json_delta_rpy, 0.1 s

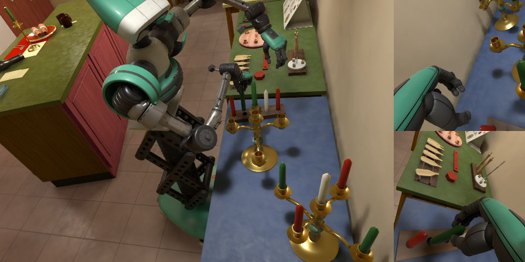R 327 192 188, 0 1 -100, 37 93 1, 11, tips 15 34 124, 24 60 125, 7 60 125, -10 42 56, -22 42 51. L 480 166 344, 0 0 -100, -76 65 0, 36, tips 15 -21 124, 23 -72 126, 6 -72 125, -10 -40 66, -22 -39 59. Base. Camera 503 -861 1022, -29 65 -70, 96 20 -22

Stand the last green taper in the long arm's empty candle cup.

{"right": {"position": {"x": -2.5, "y": -11.6, "z": 19.1}, "rotation": {"roll": 0.1, "pitch": 0.0, "yaw": -1.9}, "grip": 0.00}}
